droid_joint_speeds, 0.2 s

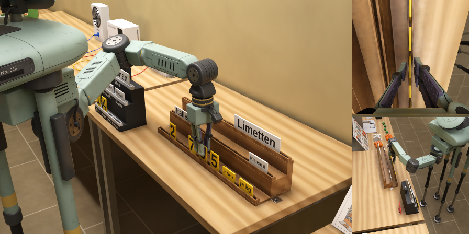R joints -16 106 83 118 72 89 11, 524 -294 867, 0 0 -100, -92 40 0, 18. Torso joints 586. Base. Camera -468 -918 1523, 73 53 -43, 57 -82 -4

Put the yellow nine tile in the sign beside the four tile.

[0.00, 0.00, 0.00, 0.00, 0.00, 0.00, 0.00, 1.00, 0.000, 0.000, 0.000, 0.00]
